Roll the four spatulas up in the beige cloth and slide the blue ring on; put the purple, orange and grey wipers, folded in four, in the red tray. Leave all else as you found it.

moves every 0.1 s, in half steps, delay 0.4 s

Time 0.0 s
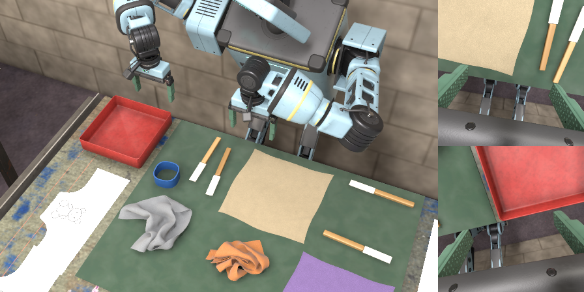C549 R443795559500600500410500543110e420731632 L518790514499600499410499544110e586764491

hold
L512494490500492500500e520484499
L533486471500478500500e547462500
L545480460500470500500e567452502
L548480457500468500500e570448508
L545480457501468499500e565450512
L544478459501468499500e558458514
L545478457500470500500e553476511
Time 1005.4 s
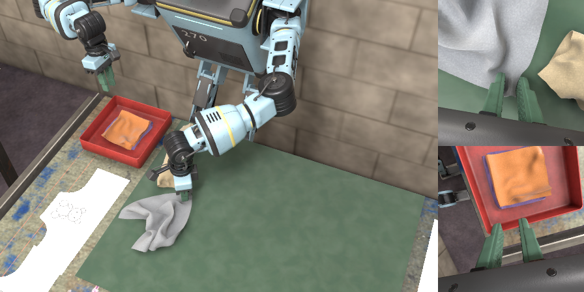C549 R407794567509599486456491411023e353756633 L467828485498600499484500599017e535761521

L501506496500500500497
L501506496500500500493
L501506496
L501506496500500500497
L501506496
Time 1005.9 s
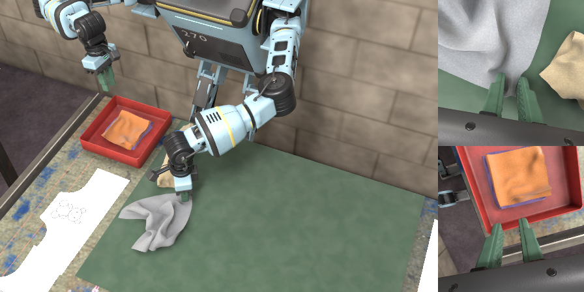C549 R407794567509599486456491411023e353756633 L467828485498600500484500599017e535761521

L501508496500500500497
L501508493
hold
L503506494
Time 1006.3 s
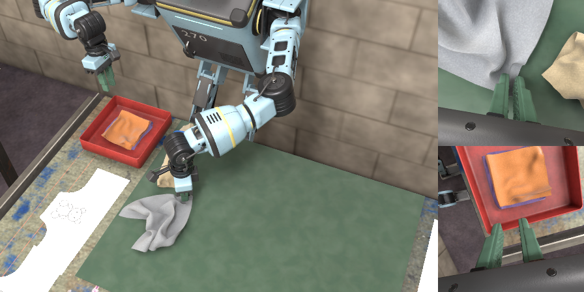C549 R407794567509599486456491411023e353756633 L467828484498600499484500599007e535761521

L504506493
L503506494
hold
hold
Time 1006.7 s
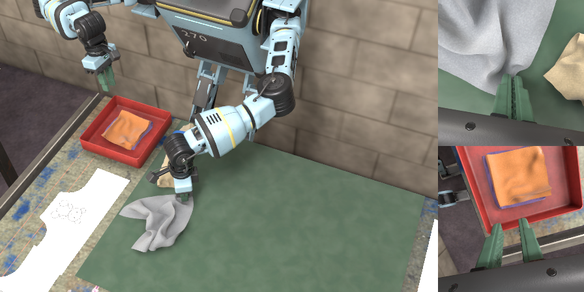C549 R407794567509599486456491411023e353756633 L467828483498600500484500599002e535761521

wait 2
L504502498
L508498500501500501500
L510494501
L509490503499500501500
L507488501499500501500
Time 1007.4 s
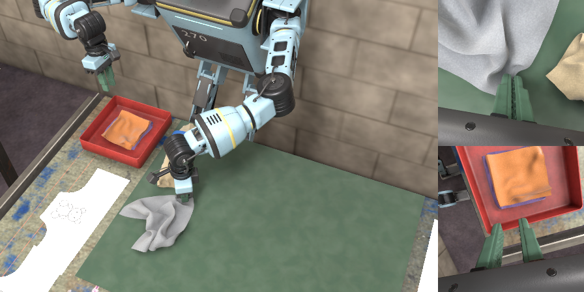C549 R407794567509599486456491411023e353756633 L467828483498600500484500599002e534761521

L510488501
L520494499501502501500
L531498499
L535500500500502500500
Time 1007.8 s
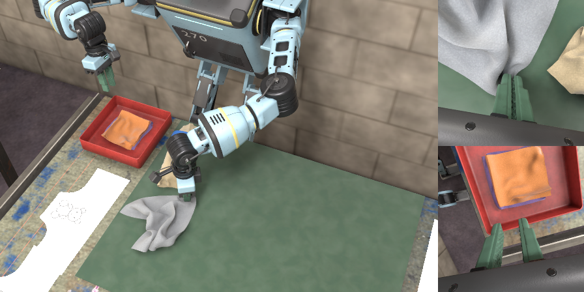C549 R407794567509599486456491411023e353756633 L469827483497600500484500599002e537761521

L535498500500504500500e535490500
L535498500500504500500
L537500499
L537500499500502500500
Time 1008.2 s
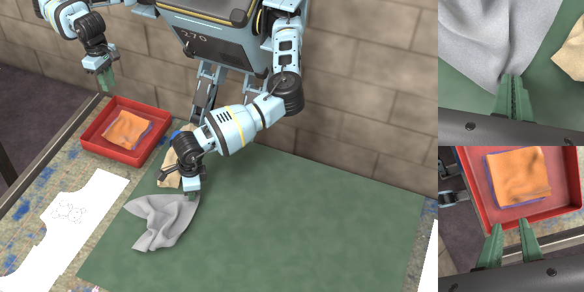C549 R407794567509599486456491411023e353756633 L473825483496600500485500599002e542760520

L535498500500504500500
L535498500501504499500
L537500499501504499500
L537500499
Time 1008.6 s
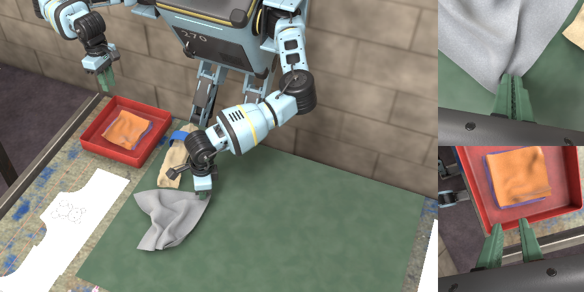C549 R407794567509599486456491411023e353756633 L481825483496600499487500599002e550758520

L535500500500504500500
L535498500
L534498499500502500500
L520500499
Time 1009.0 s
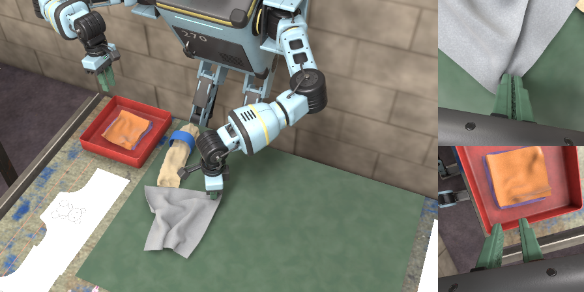C549 R407794567509599486456491411023e353756633 L488825483497600500490500599002e557758521

Le506496503
hold
L500500500
hold
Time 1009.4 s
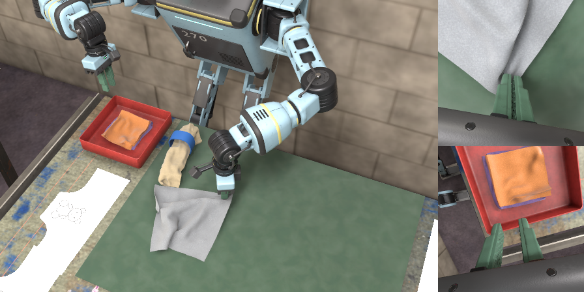C549 R407794567509599486456491411023e353756633 L497824482497600500492500600002e565759523

hold
hold
L501500501
hold
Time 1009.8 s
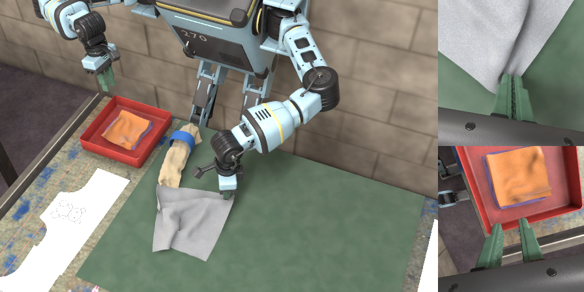C549 R407794567509599486456491411023e353756633 L498824482496600500493500600002e565758523

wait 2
L511498488500506500500
L522496477500510500500
L526496475500512500500
L525496477500512500500
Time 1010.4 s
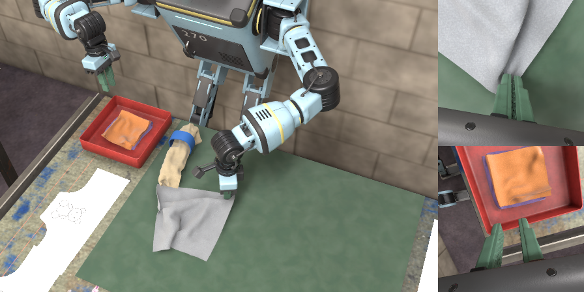C549 R407794567509599486456491411023e353756633 L498825483497600500492500600002e565758523

L526496475500512500500
L526496475500512500500
L526496475500510500500e504496501
L525496477500510500500e504496501
